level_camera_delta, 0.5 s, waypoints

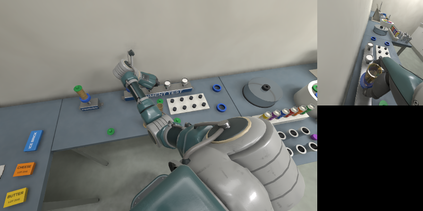R -49 610 537, 1 93 36, 100 2 -8, 46, tips 12 11 125, 24 71 125, 7 73 126, -10 43 56, -22 42 51. Base. Head -38 58. Camera 709, 0 84 53, 100 0 0

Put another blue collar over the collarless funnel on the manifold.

R500501502500508500485t503509499i499498500m499496499r500499500l500500500 B500500500
